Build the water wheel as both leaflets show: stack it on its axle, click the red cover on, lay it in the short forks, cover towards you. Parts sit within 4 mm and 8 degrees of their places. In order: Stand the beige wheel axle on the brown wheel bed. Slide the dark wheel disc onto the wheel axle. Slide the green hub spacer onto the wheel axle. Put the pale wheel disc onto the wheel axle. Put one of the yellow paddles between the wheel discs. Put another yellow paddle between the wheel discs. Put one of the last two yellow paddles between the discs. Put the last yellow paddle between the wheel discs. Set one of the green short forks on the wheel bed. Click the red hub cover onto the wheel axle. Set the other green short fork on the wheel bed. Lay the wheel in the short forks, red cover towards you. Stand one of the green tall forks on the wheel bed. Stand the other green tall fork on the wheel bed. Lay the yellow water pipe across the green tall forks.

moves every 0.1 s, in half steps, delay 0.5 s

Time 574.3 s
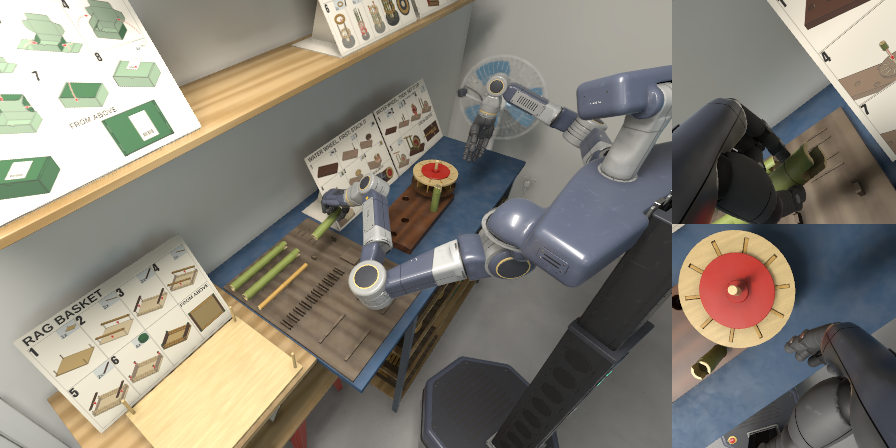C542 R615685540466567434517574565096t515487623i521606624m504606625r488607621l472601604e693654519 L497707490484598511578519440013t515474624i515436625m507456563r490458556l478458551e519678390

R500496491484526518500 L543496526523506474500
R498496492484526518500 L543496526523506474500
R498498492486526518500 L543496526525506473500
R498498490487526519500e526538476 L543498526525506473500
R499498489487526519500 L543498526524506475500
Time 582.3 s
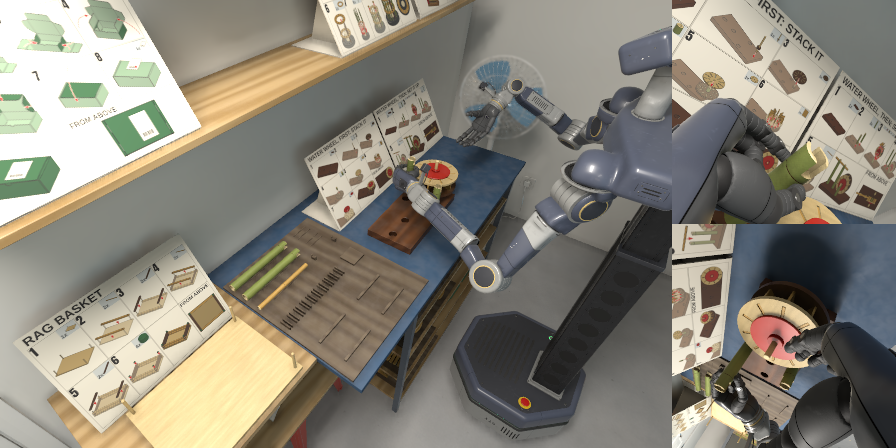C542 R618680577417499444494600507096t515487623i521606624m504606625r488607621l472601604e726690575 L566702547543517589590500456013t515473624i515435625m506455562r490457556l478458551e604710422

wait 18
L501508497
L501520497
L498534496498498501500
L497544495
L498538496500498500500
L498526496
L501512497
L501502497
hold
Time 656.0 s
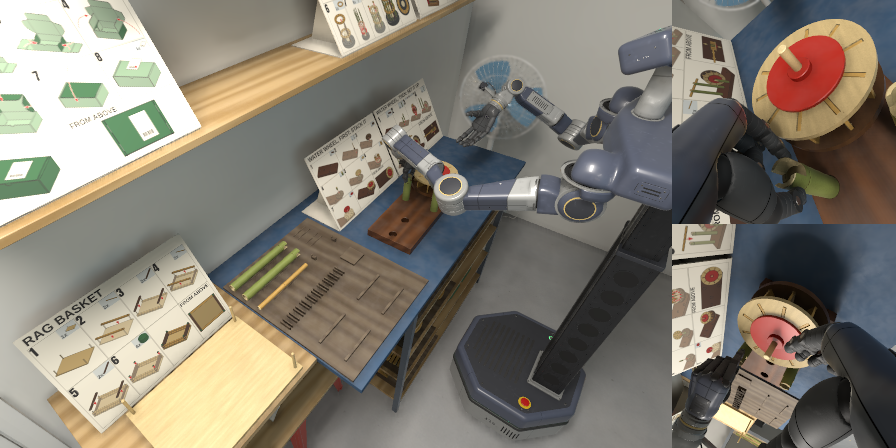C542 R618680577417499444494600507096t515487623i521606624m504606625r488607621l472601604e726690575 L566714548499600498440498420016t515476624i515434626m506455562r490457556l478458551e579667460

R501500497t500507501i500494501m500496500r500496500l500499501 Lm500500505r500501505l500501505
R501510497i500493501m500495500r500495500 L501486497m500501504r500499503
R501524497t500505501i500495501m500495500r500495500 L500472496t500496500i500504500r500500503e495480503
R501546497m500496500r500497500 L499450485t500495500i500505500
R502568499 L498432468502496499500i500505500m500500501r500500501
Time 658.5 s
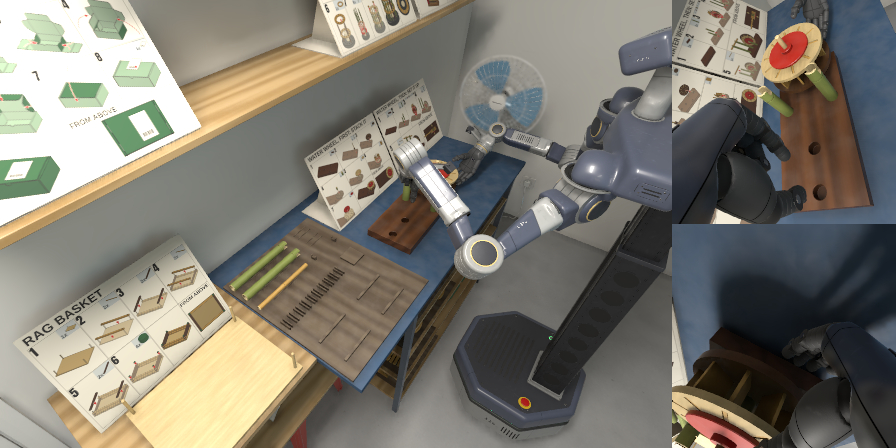C542 R614726575417499444494600507090t515494624i521599625m504599625r488600622l472600605e725707559 L558686485500600500469500405015t515474624i515432625m506457575r490460567l479461560e580667401

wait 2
L502500499
hold
R498498496
R489496492502500499500
R481496487501500497500
R474498482
R470498479
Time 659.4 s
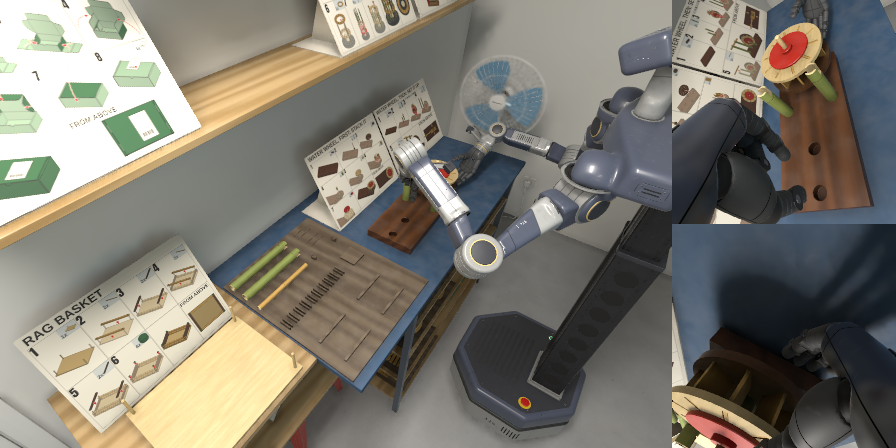C542 R614726575417499444494600507090t515494624i521599625m504599625r488600622l472600605e725707559 L558686486500600500469500405015t515474624i515432625m506457575r490460567l479461560e580666401

R469498477
R474498477
R478498482
R486500489
R496500495
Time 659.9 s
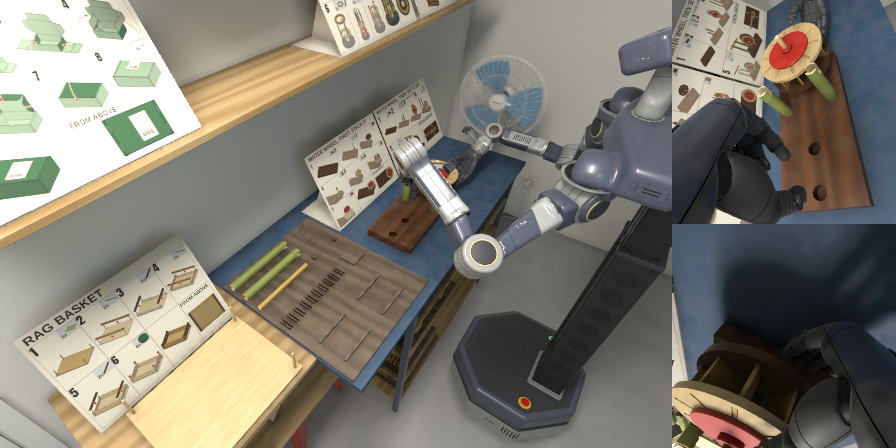C542 R609725572417500444495600507090t515494624i521599625m504599625r488600622l472600605e722707560 L558686486500600500469500405015t515474624i515432625m506457575r490460567l479461560e580666401

hold
L502498499
Rt500506500i500495500m500495500r500495500l500498501
hold
Ri500495500m500495500r500494500l500498501
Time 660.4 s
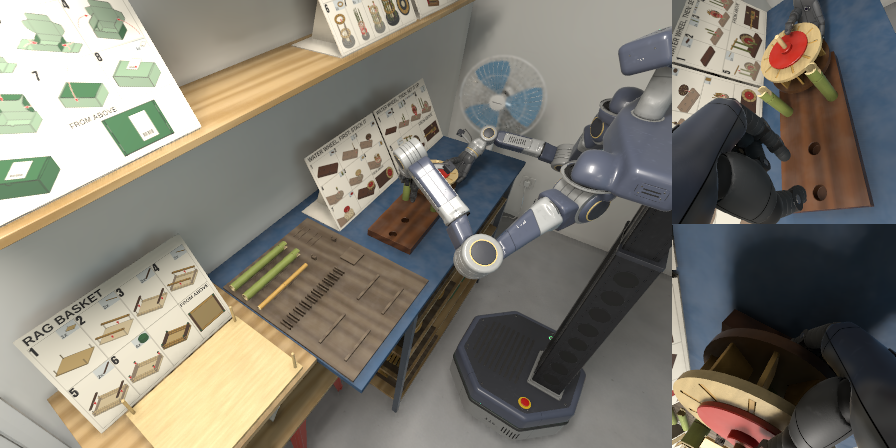C542 R603725568417500444496600507090t515494624i521599625m504599625r488600621l472600605e718707561 L558686486500600500469500405015t515474624i515432625m506457575r490460567l479461560e580666401

Rt500505500i500495500m500495500r500494500l500498501
Rt500505500i500495500m500495500r500494500l500498501
Rt500505500i500495500m500495500r500494500l500497501
Rt500505500i500495500m500495500r500495500l500496502
Rt501500500i500495500m500495500r500495500
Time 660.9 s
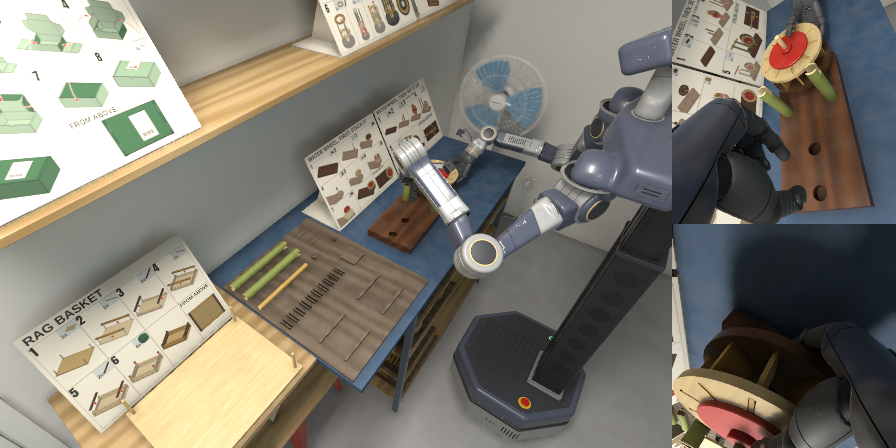C542 R603725567417500444495600507080t515500624i521594625m504595625r488596621l472598606e718707561 L558686486500600500469500405015t515474624i515432625m506457575r490460567l479461560e580666401

Rt500499500i500495500m500495500r499495500l500493502
Ri500495500m500495500r499495500l500492501
Ri501500500m500495500r500495500l500493501
Ri500501500m500495500r500495500l500495500
Rt500502500i500499500m499500500r500496500l500494500
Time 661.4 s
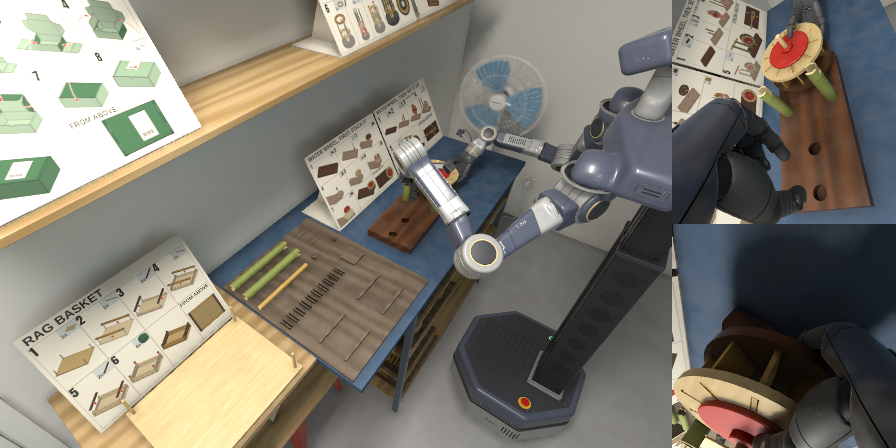C542 R603725567417500444495600507067t515505624i521587625m504587625r488587621l472594608e718707561 L558685486500600500469500405015t515474624i515432625m506457575r490460567l479461560e580666401

Rt500508501i499496500m499500500
Rt500513500i500493499m500498499r500499500l500498500
Rt500516499i500492499m500496499r500498500
Rt500515500i500493500
Rt500516500i500492500m500495500l500499500
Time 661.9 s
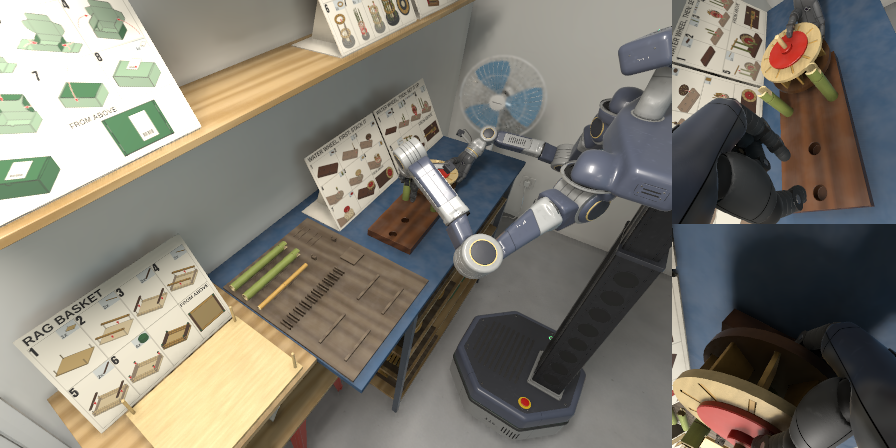C542 R603726567417500444495600507065t515503624i521584625m504581625r487580621l472583609e718707561 L558686486500600500469500405015t515474624i515432625m506457575r490460567l479461560e580666401

hold
Rr501497500
Rt500516499l500499500
hold
hold
hold
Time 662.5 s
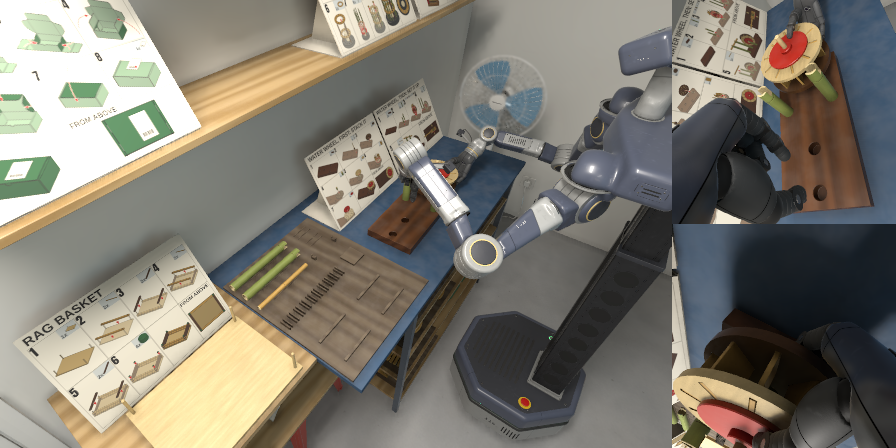C542 R603725567417500444495600507061t515506625i521582625m504581625r487580622l472579609e718707560 L558686486500600500469500405015t515474624i515432625m506457575r490460567l479461560e580666401

Rt499516499
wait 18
Rr500497499
hold
hold
Rr500498500
hold
Rl501500500
hold
hold
Rl500499500
hold
hold
hold
hold
hold
hold
hold
hold
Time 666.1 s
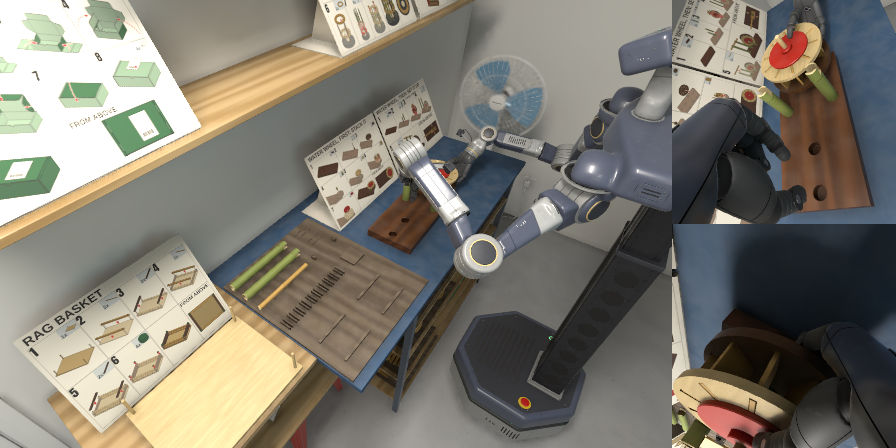C542 R603725567417500444495600507061t515505624i521582625m504581626r487580622l473578609e718707561 L558686486500600500469500405015t515474624i515432625m506457575r490460567l479461560e580666401

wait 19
R502498499
R502490499
R502480499l501499500
R500470500i500491500
R502464499t499514499i500490499e500484518
R504462498l500499500
R504458498
R502446499
R502434499500498500500
R498428496503494496500
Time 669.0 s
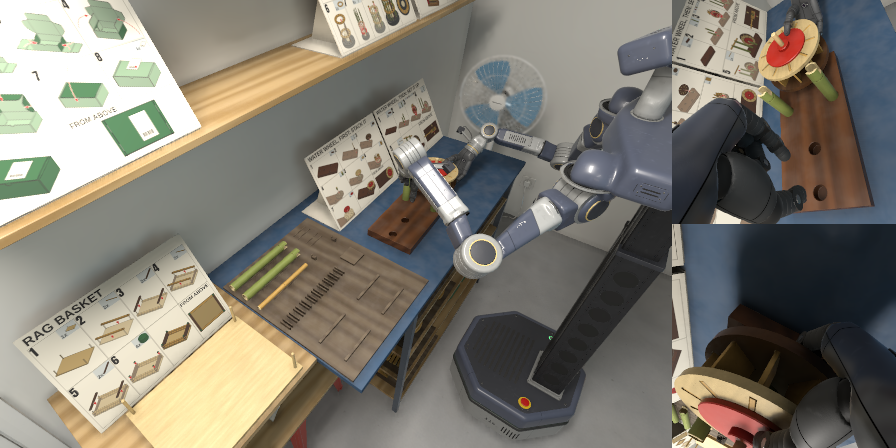C542 R602721567417501444496600507061t515507624i521583626m504582626r487580622l473579609e718706562 L558686486500600500469500405015t515474624i515432625m506457575r490460567l479461560e580666401

R495428494506488495500e478450546
R491436491509480491500e467438551
R489444490514476487500m500494499
R486448489516474488500
R485448487516472488500
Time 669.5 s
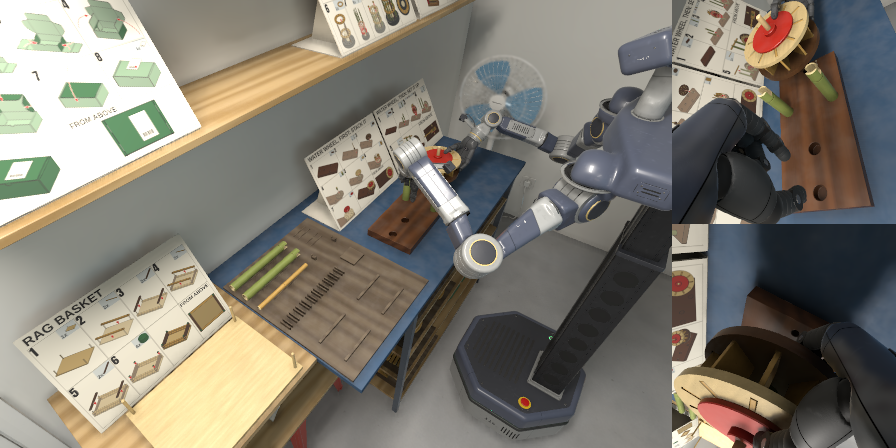C542 R603707567418502443497600508061t515506624i521583625m504582626r487580622l473579609e717701567 L558686486500600500469500405015t515474624i515432625m506457575r490460567l479461560e580666401

R487450486515472486500
R487452486515474486500
R484456485516474488500
R484462485519472489500
R486468485520472491500
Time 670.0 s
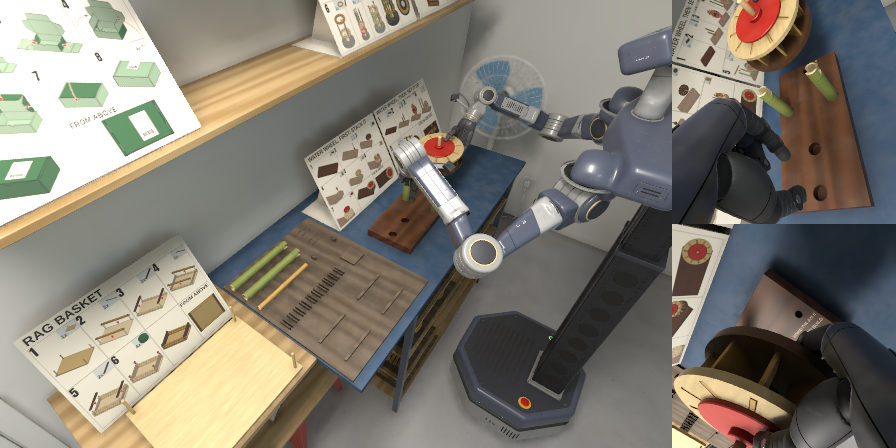C542 R600692564432519429506598521061t515506624i521583625m503582626r487580622l473579609e707684580 L558686486500600499469500405015t515474624i515432625m506457575r490460567l479461560e580666401

R486472485518474491500e448442494
R487478486519474493500
R489482485522474494500
R488486484522474494500m501495499
R488486484522474494500
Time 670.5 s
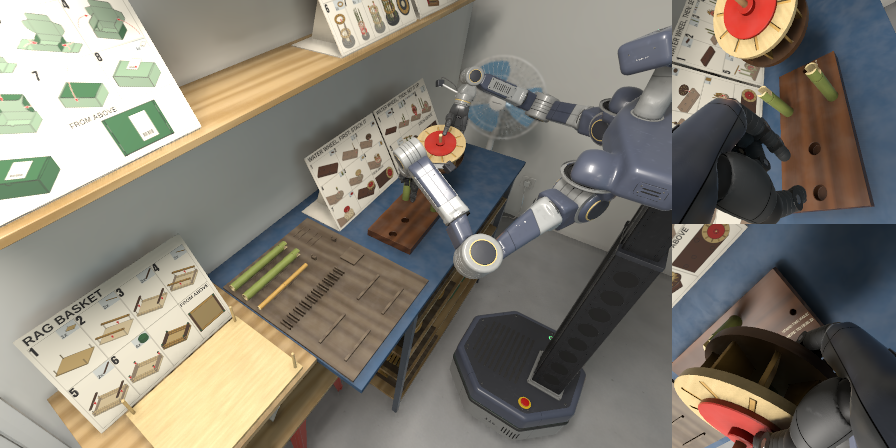C542 R596682560457541419510591540061t515506624i521583625m503582626r487580622l473579609e690665584 L558686486500600500469500405015t515474624i515432625m506457575r490460567l479461560e580666401

R488486484522474496500
R486488485521472499500
R488488484521472499500
R490486483521474499500
R488486484522474500500
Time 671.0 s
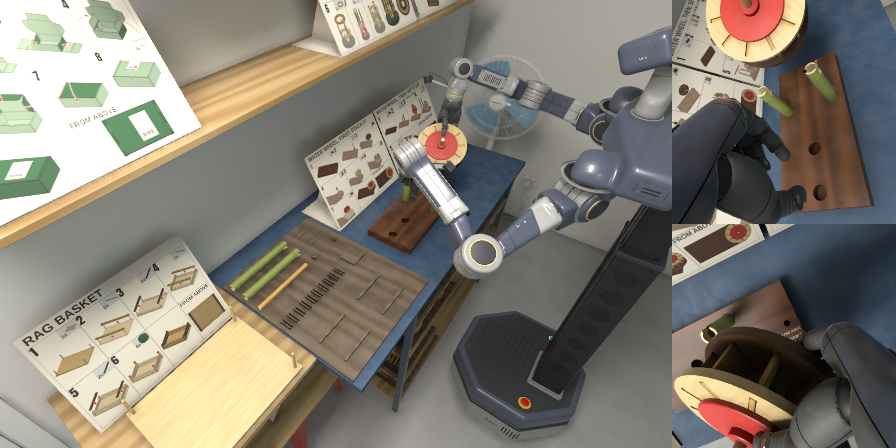C542 R592678556482559422503580560061t515506624i521583625m504582626r487580622l473579609e677652581 L558686486500600500469500405015t515474624i515432625m506457575r490460567l479461560e580666401

R487488482521474503500
R489488481522474505500e482476482
R490486483522474505500i499491500e488472484
R491486482520472506500e486478485
R491488482521472508500e487484486
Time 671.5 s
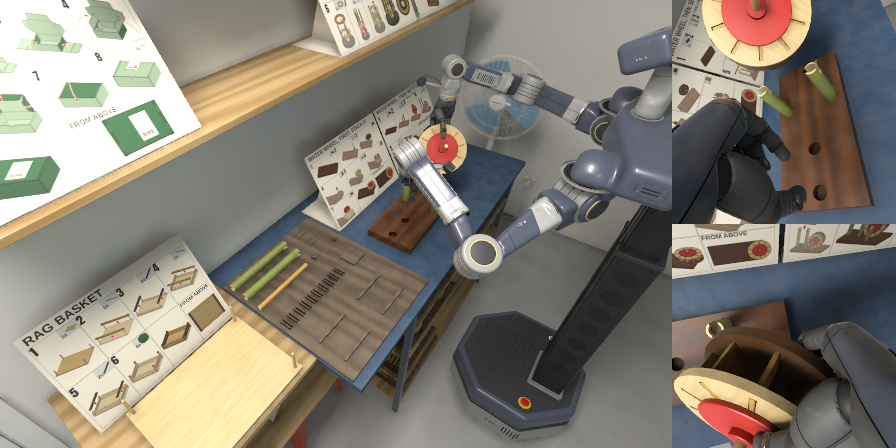C542 R589676552503576435487565575061t515506624i521583625m504582626r487580622l473579609e667643574 L558686486500600500469500405015t515474624i515432625m506457575r490460567l479461560e580666401

R491488482521474508500i500491499e490492489
R490486485520474508500e491492491
R490488483519474511500e497490495
R491490482519474513500m500495499e498492496
R494488483519474513500e502492499
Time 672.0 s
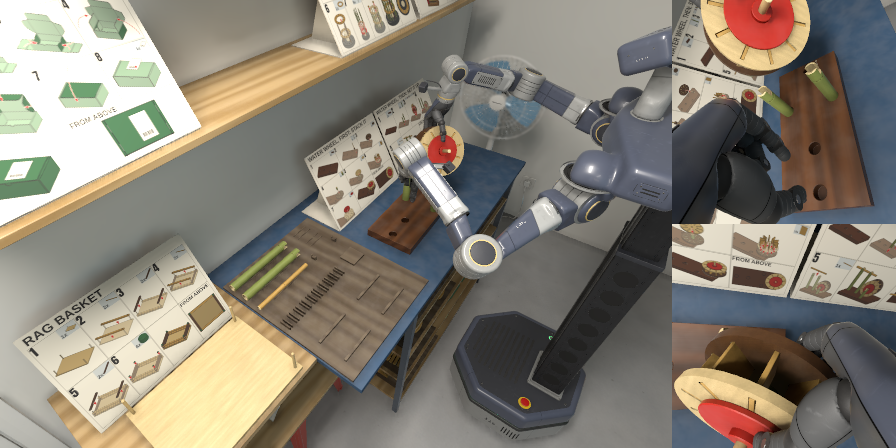C542 R585674548513588455463547581061t515506624i521583626m504582626r487580622l473579609e662637570 L558686486500600500469500405015t515474624i515432625m506457575r490460567l479461560e580666401

R494486483518474514500e505490502
R494488483518472514500
R494490483518474514500m500495499
R493490486516476515500
R494488487514478511500t500515500
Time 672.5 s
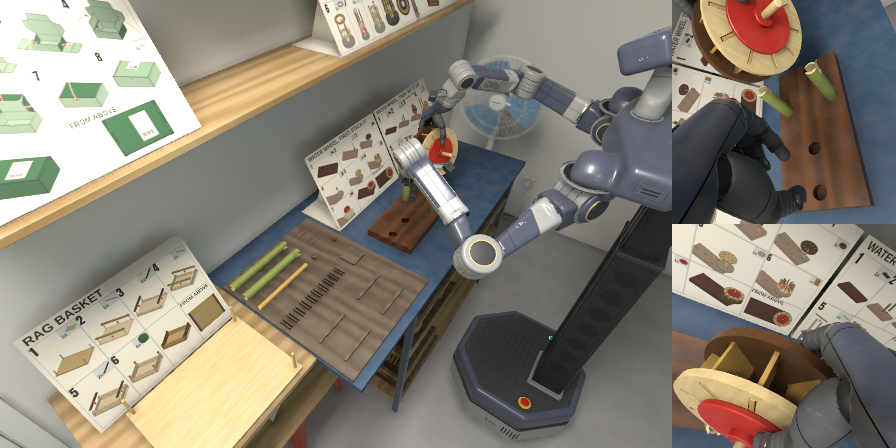C542 R581672543513597477440526575061t515506624i521582625m504582625r487580622l473579609e661634568 L558686486500600500469500405015t515474624i515432625m506457575r490460567l479461560e580666401

R498490492511484508500r500497499
R501494493505490506500
hold
hold
R504494500500500500500
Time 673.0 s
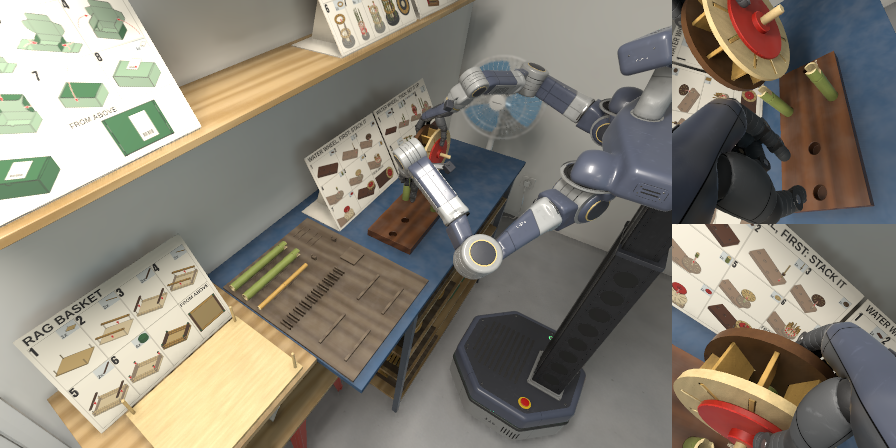C542 R578670540503600496420505560061t515506624i521582625m504581625r487580622l473579609e663632569 L558686486500600500469500405015t515474624i515432625m506457575r490460567l479461560e580666401

hold
hold
hold
Rt499516499
hold
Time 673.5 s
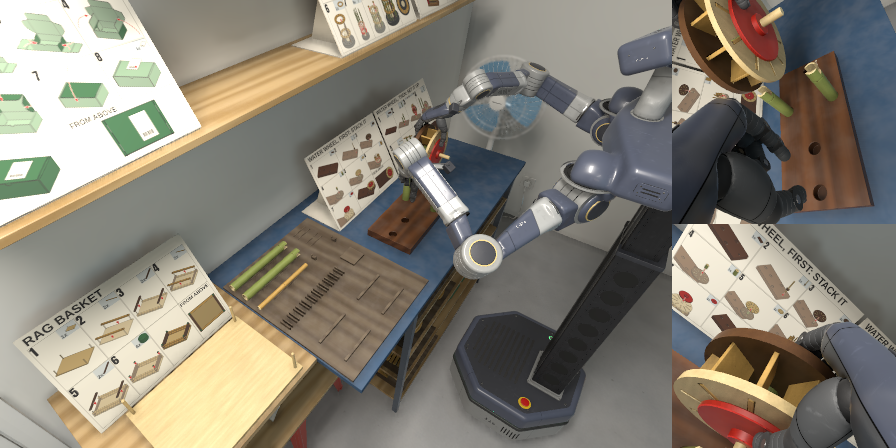C542 R578669539500600500416500555061t515505625i521582625m504581625r487580621l473578609e663632570 L558686486500600500469500405015t515474624i515432625m506457575r490460567l479461560e580666401

hold
hold
hold
hold
hold
Rl499499500
hold
hold
hold
Rl501500500
hold
hold
Rl500499500
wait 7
Rm500496499
hold
hold
hold
hold
hold
hold
Rr501498500
hold
hold
hold
hold
hold
Rr500498500
hold
R503504501
R502516499t500515499
R504534498500498500500
R502550499e501524506
R503560501500498500500e501526506
R503560501e501532506
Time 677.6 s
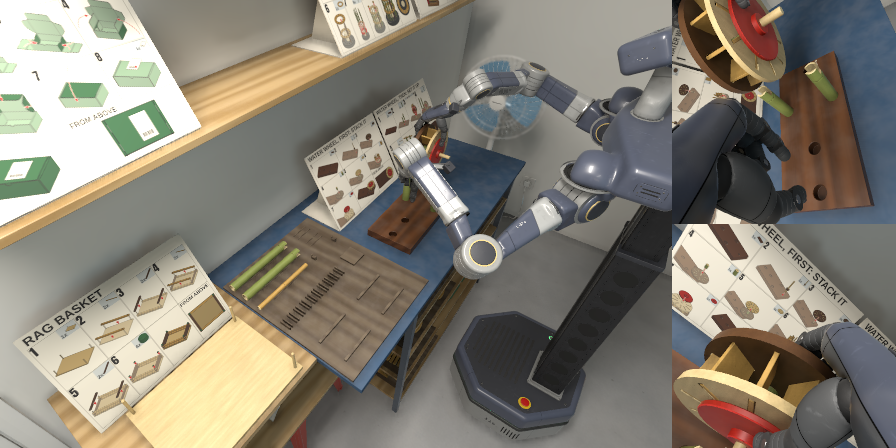C542 R578669539500600500416500555061t515506624i521582625m504581625r488580621l473578609e663632570 L558686486500600500469500405015t515474624i515432625m506457575r490460567l479461560e580666401

R503560501500498500500e500532504
R502560499e499532503
R502550499501498502500e498526501
R502534499
R504518500
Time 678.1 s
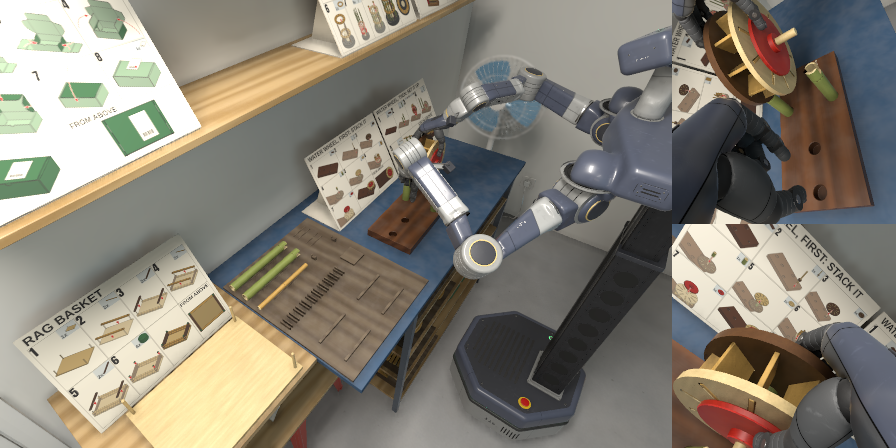C542 R577681538501600500416501554061t515506624i521582625m504581625r488580621l473578609e663638571 L558686486500600500469500405015t515474624i515432625m506457575r490460567l479461560e580666401

R504504498
hold
Ri500492499
hold
hold
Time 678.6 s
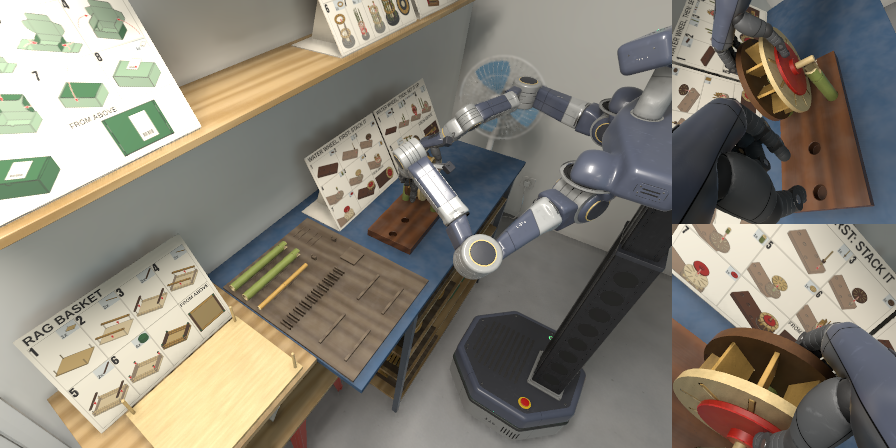C542 R577697538500600500415500552061t515505624i521582625m504581625r488580621l473578609e663645572 L558686486500600500469500405015t515474624i515432625m506457575r490460567l479461560e580666401

hold
hold
hold
hold
hold
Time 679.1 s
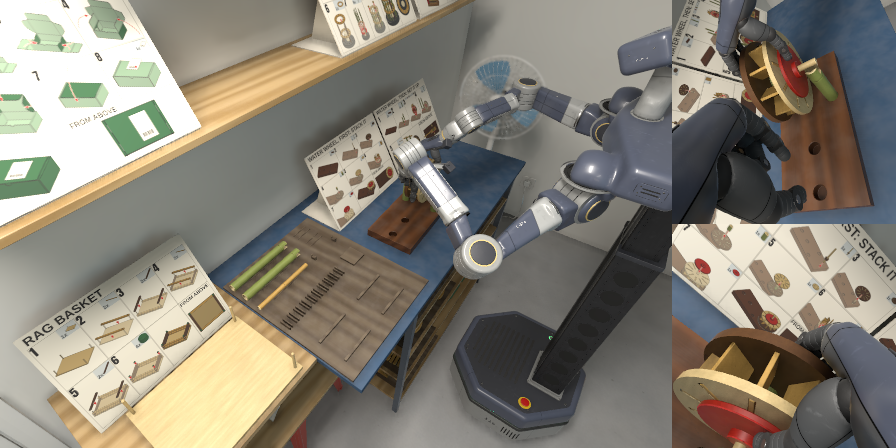C542 R577698538500600500415500552061t515505624i521582625m504581625r488580621l473578609e663646572 L558686486500600500469500405015t515474624i515432625m506457575r490460567l479461560e580666401

hold
hold
Rr500498500
hold
hold
hold
Rr500497500
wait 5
Ri501492500
hold
hold
Ri500492499
hold
hold
hold
Rl501499500
R504498500
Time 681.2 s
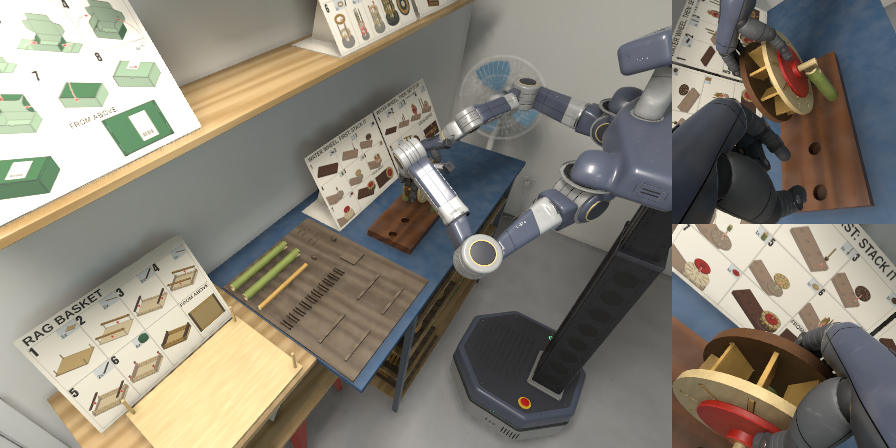C542 R577698538500600500415500552061t515505624i522582626m504581625r488580622l473578609e663646572 L558686486500600500469500405015t515474624i515432625m506457575r490460567l479461560e580666401

R505502502500498500500
R505506502r500497499l500499500
R505508502
R504506500
R504504500i499493500
R504502498t500516500r500498500
hold
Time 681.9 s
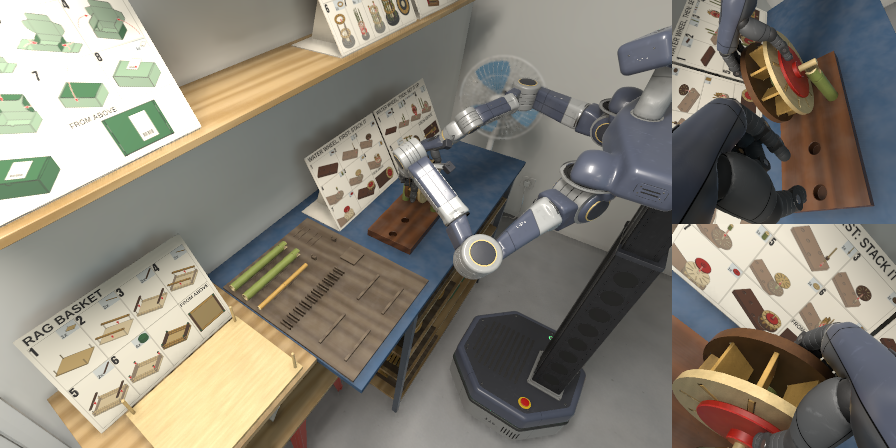C542 R577698538500600500414500552061t515505624i522582625m504581625r488579622l474578609e664647572 L558686486500600500469500405015t515474624i515432625m506457575r490460567l479461560e580666401

Ri500492499
R503496501
hold
Rt500516499
hold
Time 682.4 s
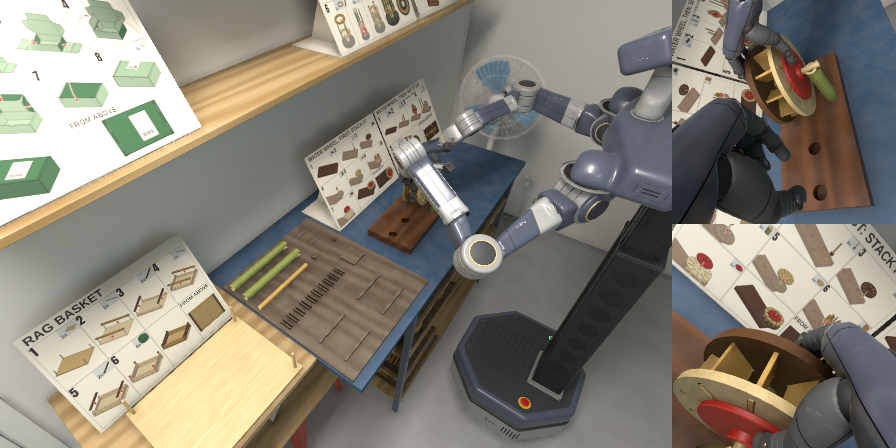C542 R577701539500600500414500552061t515505624i521582626m504581625r487579621l474578609e664648572 L558686486500600500469500405015t515474624i515432625m506457575r490460567l479461560e580666401

Rl499500500
hold
hold
Rt499515499l500499500
Rl501499500
Rm500496500
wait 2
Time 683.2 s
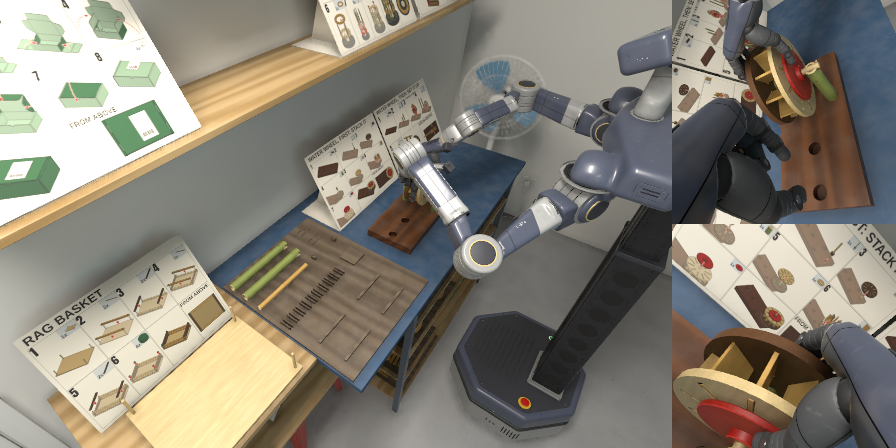C542 R577701539500600500414500552061t516506624i521582625m504581625r487580621l473578609e664648572 L558686486500600500469500405015t515474624i515432625m506457575r490460567l479461560e580666401

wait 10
Rl500500501
hold
Rl500499500
Rl499501500
hold
Rl499500500
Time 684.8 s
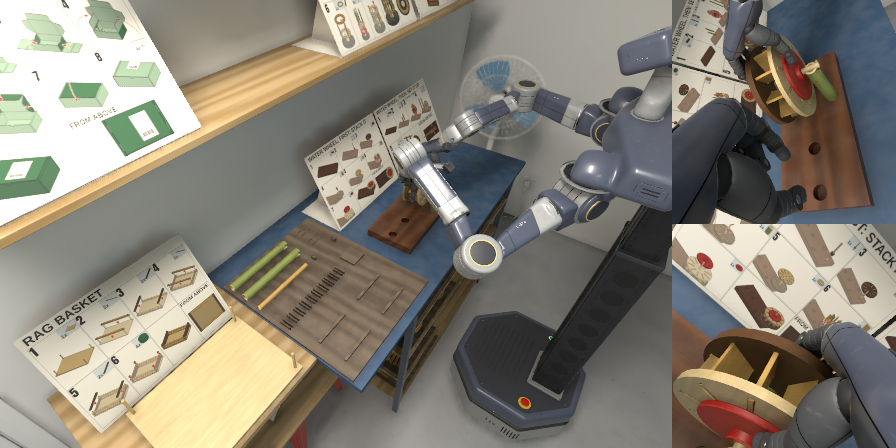C542 R577701539500600500414500552061t515505624i521582625m504581626r487580621l473578609e664648572 L558686486500600500469500405015t515474624i515432625m506457575r490460567l479461560e580666401

Rl500501500
R504498498
R504502498498502501500l501500500
R503506496l500501500
R504508498500502500500
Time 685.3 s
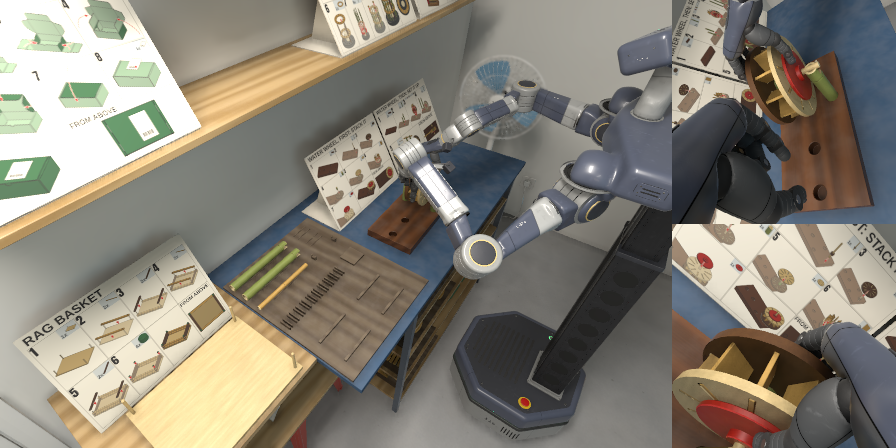C542 R577701539500600500414500552061t515505624i521582625m504581626r487580621l472580610e664648572 L558686486500600500469500405015t515474624i515432625m506457575r490460567l479461560e580666401

R504506498
hold
hold
R504496500
hold
hold
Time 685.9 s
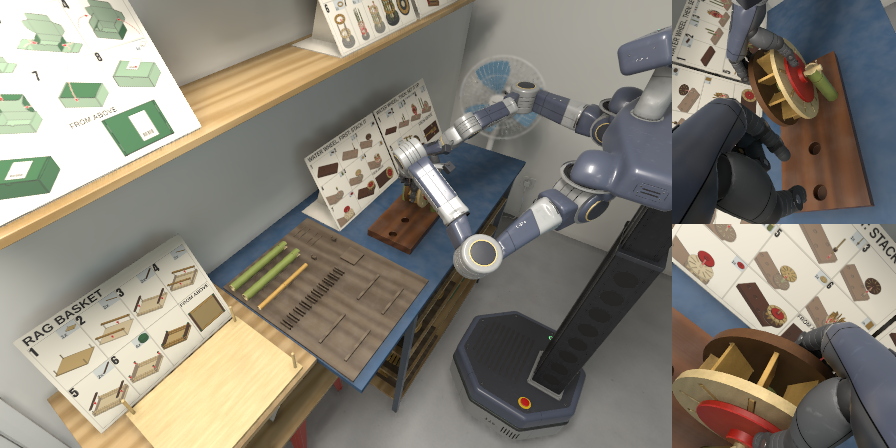C542 R577703538500600499415501553061t515505624i521582625m504581626r487580621l473581609e663650572 L558686486500600500469500405015t515474624i515432625m506457575r490460567l479461560e580666401

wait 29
Ri499492500
hold
hold
Ri500492499
hold
hold
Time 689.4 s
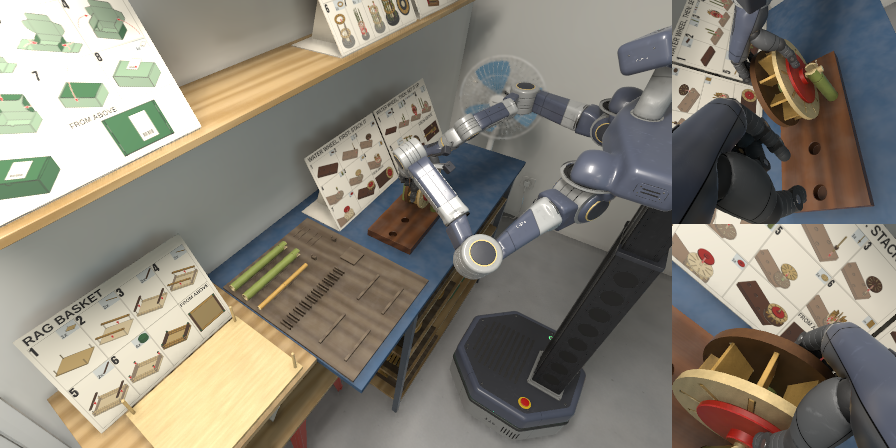C542 R577704538500600500415500553061t515505624i521582625m504581626r487580621l473581609e663650572 L558686486500600500469500405015t515474624i515432625m506457575r490460567l479461560e580666401

hold
hold
hold
hold
hold
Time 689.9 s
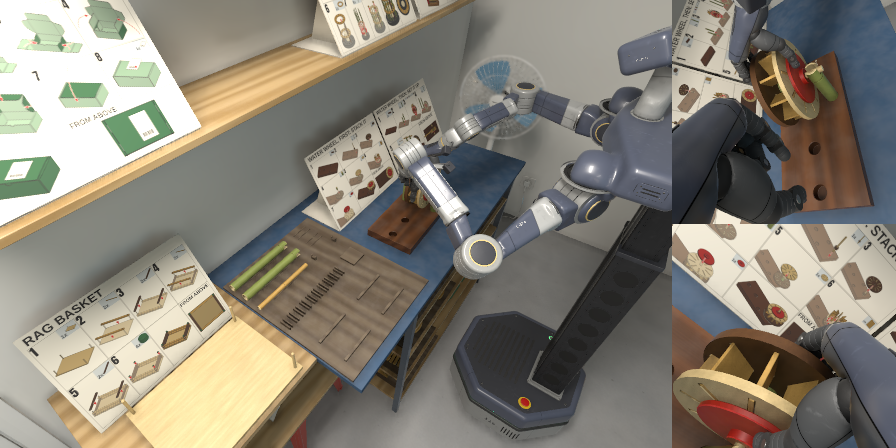C542 R577704538500600500415500553061t515506624i521582626m503581626r487580621l473581609e663650572 L558686486500600500469500405015t515474624i515432625m506457575r490460567l479461560e580666401

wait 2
Rt500507500i500496500m500498500r500499500
Rt500499500i500501500m500501500r500501500
Rt500498500i500502500m500502500r500502500l500502500
Rt500498500i500503500m500503500r500503500l500504500
Rt500497500i500504500m500504500r500504500l500505500
Rt500493500i500510500m500511500r500513500l500511498
Rt500490500i500514500m500515500r500516500l500514496
Rt500494500r500513500
hold
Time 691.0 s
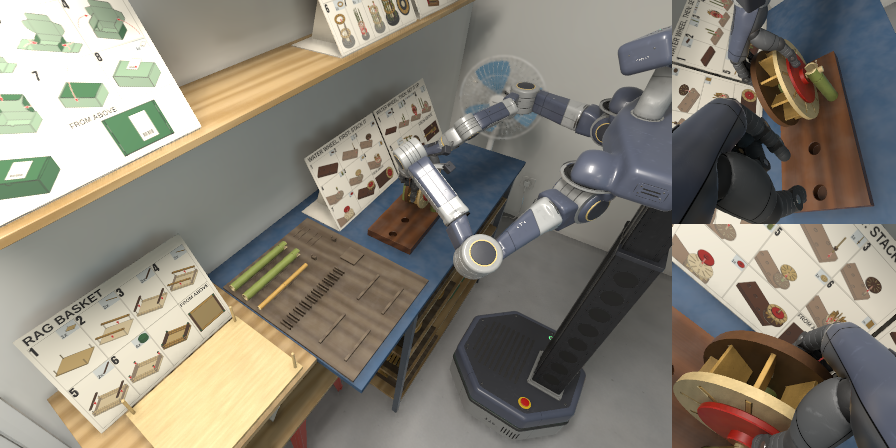C542 R577704538500600500415500553065t515503624i521584626m503583626r487581622l472582610e663650572 L558686486500600500469500405015t515474624i515432625m506457575r490460567l479461560e580666401

Rm501502499l500503499
R504492500
R504480500
R503458501e499474498
R503436501e499464498
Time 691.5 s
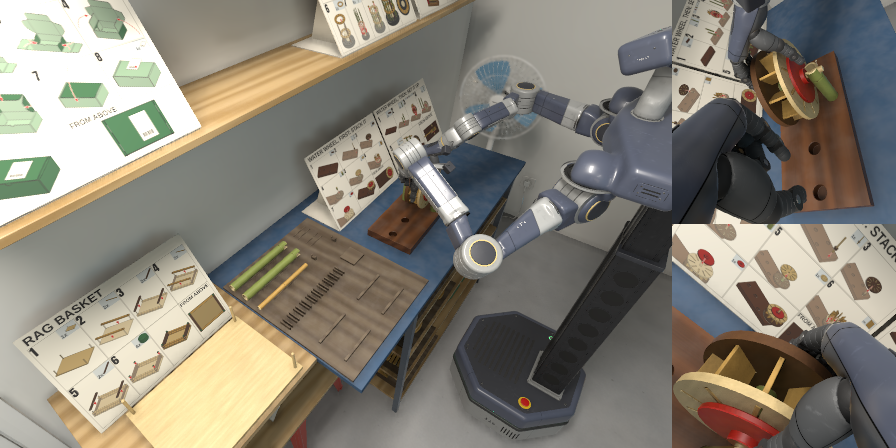C542 R577704538500600500415501553090t515494624i521599626m503599626r487599622l473597606e663650572 L558686486500600500469500405015t515474624i515432625m506457575r490460567l479461560e580666401

R502422499e498464496
R504420498e497460493
R504434500
R504456500
R503476501
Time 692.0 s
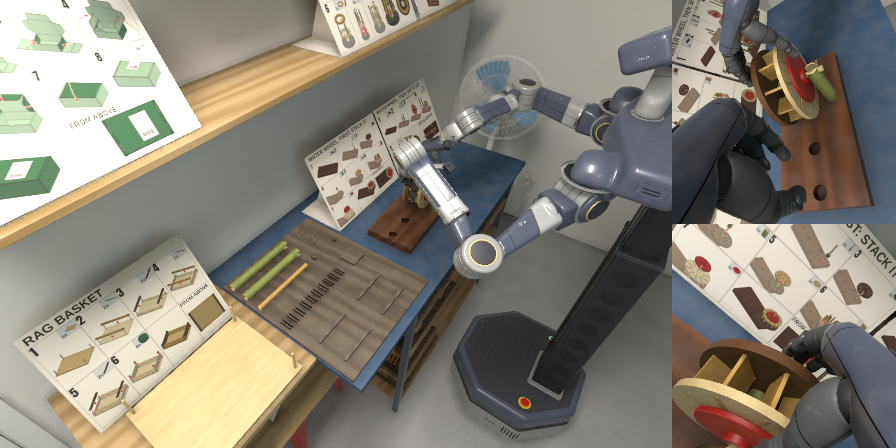C542 R577697538500600500415500553091t515494624i521600626m504600625r487599622l472600605e663647572 L558685486500600500469500405015t515474624i515432625m506457575r490460567l479461560e580666401

hold
hold
hold
hold
R504498500
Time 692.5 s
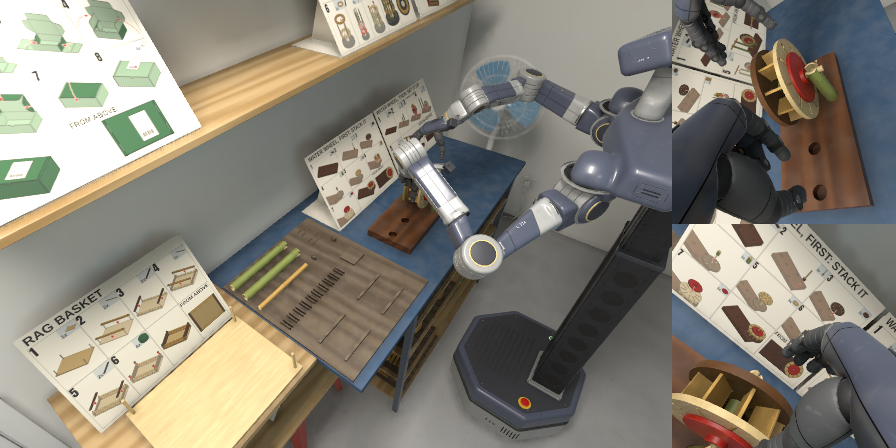C542 R577680538500600500415500553091t515494624i521600626m504600625r487599622l472600605e664638571 L558686486500600500469500405015t515474624i515432625m506457575r490460567l479461560e580667401

R505498502 L504498500
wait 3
Rm500498500
Rt500498500i498502500m500481497r500492500l500498501
Rt500496499i496504499m500459483r500468493l501480505
Rt500495499i495505498m501451460r502444467l505449494
Rt500496499m502467456r503453451l507443467
Rm502486470r502477458l504465451
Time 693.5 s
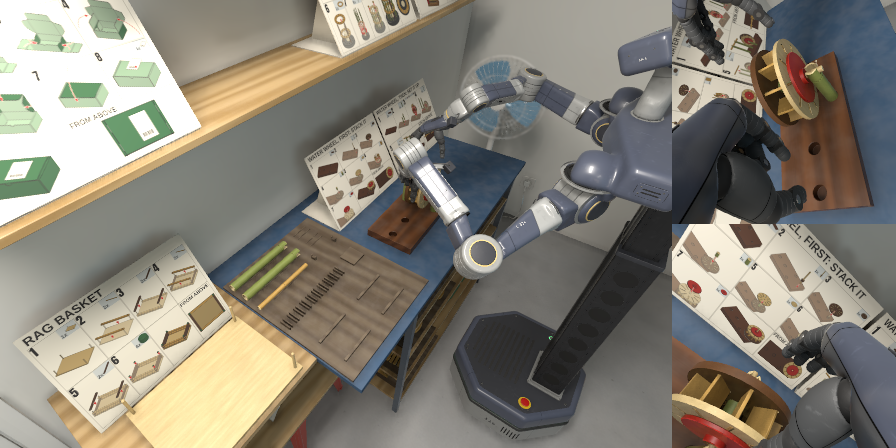C542 R577680538500600500415501553091t515494624i521600626m504600625r487599622l472600605e664637571 L558686486500600500469500405015t515474624i515432625m506457575r490460567l479461560e580667401

Rm501497488r501496480l501491463
Rm500499496l499502485
Ri499499500r500500495l501501496
R510498506t500508501i499491500 L508500507
R520494515501502502500t500511501i499489500 L514502520500502500500
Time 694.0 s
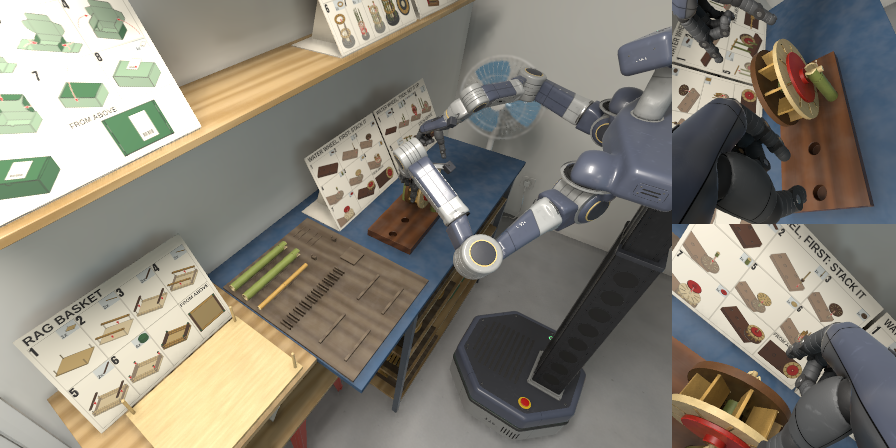C542 R577680538500600500415501553071t515488623i516602625m506545582r490541581l479540586e664637571 L558686486500600500469500405015t515474624i515432625m506457575r490460567l479461560e580667401

R538488528499504503500t500513501 L524504542500504500500e489498528
R555480547500504504500t500512500i500490499 L537508564500508500500e484496541
R570476560500506504500t500512500i500488500 L545510576501508502500e482498551
R579472564498508505500t500512500i500488500 L546510578501508502500e484500554
R582470565498508505500t500511500i500495500 L538510562500508500500e487498548
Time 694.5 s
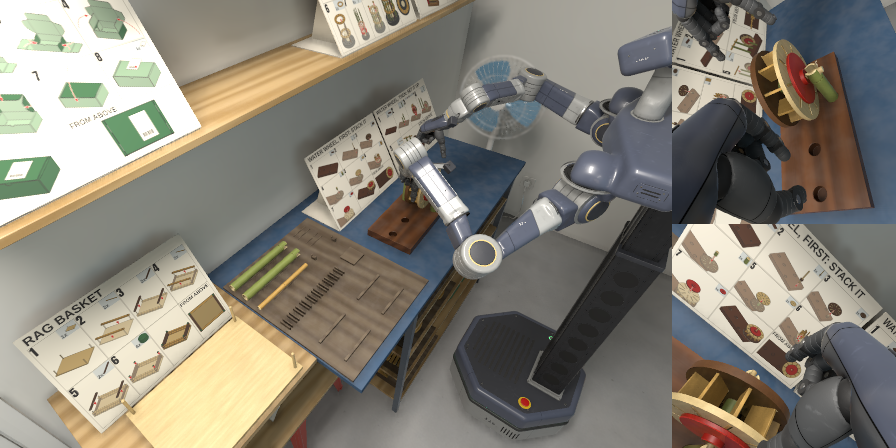C542 R578680539500600500415500553062t515493624i515595626m506544575r490540567l479539560e664637571 L559686487500600500469500405015t515474624i515432625m506457575r490460567l479461560e580667401

R579472564500508504500t500501500i500498500 L526506541
R578474562500508504500t500504499i501493499m500500498r500501498l500500499e596504525 L514502520
R579472564500508504500t500498500i500499500m500500499r500501500l500500501e599502517
R579470564500508504500t500505500i500495500r500500499l500500499e598508511
R579472564500508504500t500502500i500502500m500500501r500500501l500500501e595512504
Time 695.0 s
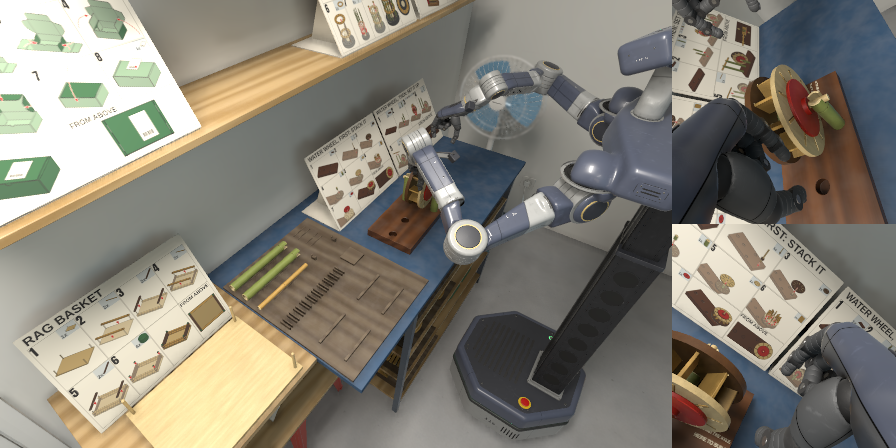C542 R595674554495600499419497558034t515512624i515578625m506544575r490540566l479539559e681636582 L568689505500600500462500408015t515474624i515432625m506457575r490460567l479461560e575666413

R579474564500508504500t500506500i500496500r500500499l500500499e594516497
R580474566498508505500t500501500i500503500r500500501l500500501e591518490
R580476566499508507500t500499500e590522484
R579480564501510506500t500498500i500503500
R578496562500514509500
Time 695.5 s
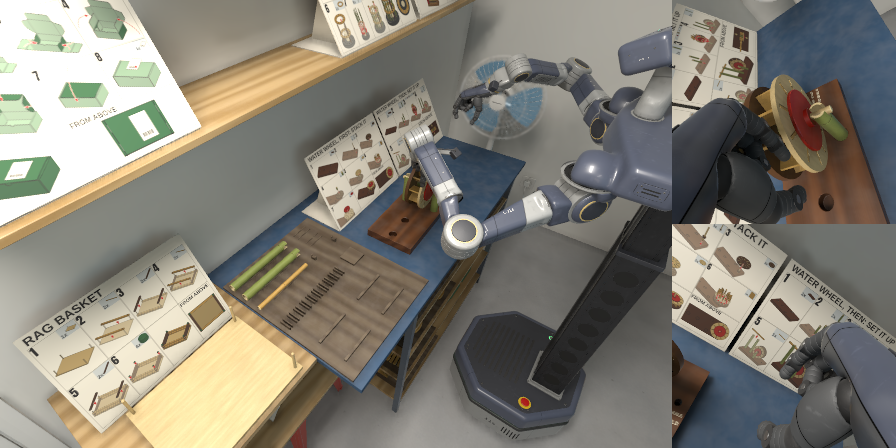C542 R616666572490599500424492564028t515516624i515574625m506543573r490540566l479539559e709637588 L570689509500600500461500408015t515474624i515432625m506457575r490460567l479461560e574666417

R578518561499522516500e579556467 Le499500503
R567536552498526519500e575564462
R555544540500524518500e557564462 L502498499
R538540528500520513500e536552469
R523526516500514509500e519534480
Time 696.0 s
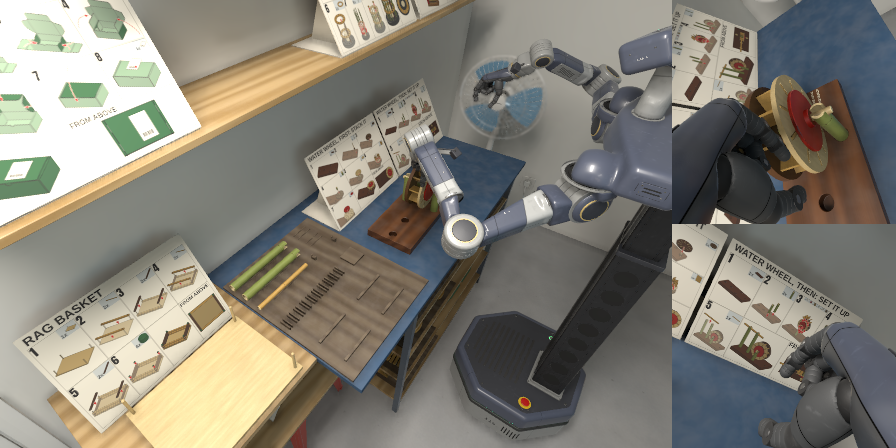C542 R638660592483599501431488571028t515517624i515576625m506543574r490540566l478539560e735643585 L571689509500600500461500408015t515474624i515432625m506457575r490460567l479461560e574666417

R512514506500508504500e513518490
hold
hold
hold
R502498499
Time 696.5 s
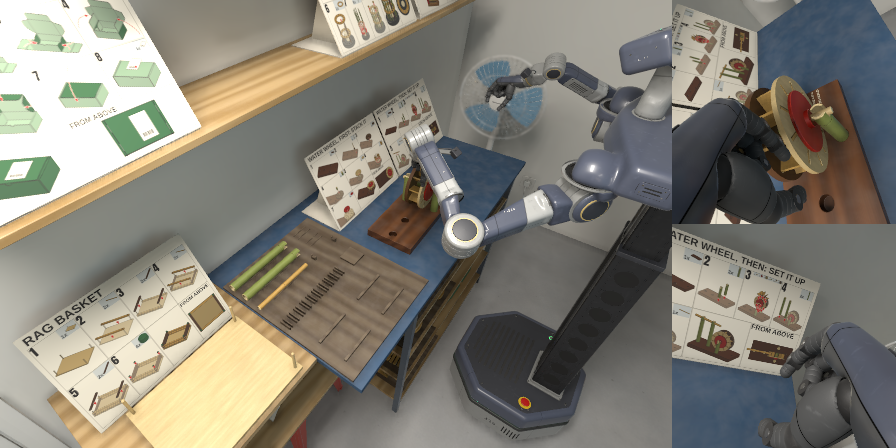C542 R652670604469595504449480584028t515517624i515576625m506544574r490540567l478539560e753659575 L571689510500600500461500408015t515474624i515432625m506457575r490460567l479461560e574666417

hold
L501500497
L498500496
hold
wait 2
B500502501
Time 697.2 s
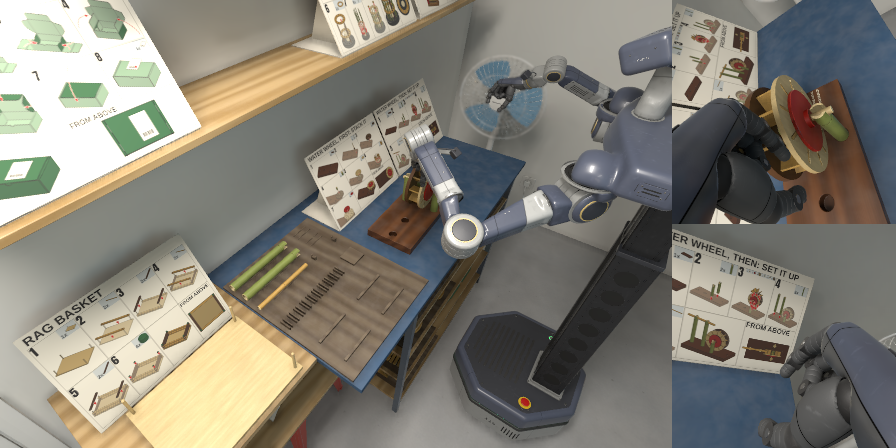C542 R653671605468595505451479585028t515517624i515576625m506544574r490540567l478539560e755661574 L571689509500600500461500408015t515474624i515432625m506457575r490460567l479461560e574666417

B501507502
R500498496 B503513504
B505519506
B506526509
B506532511
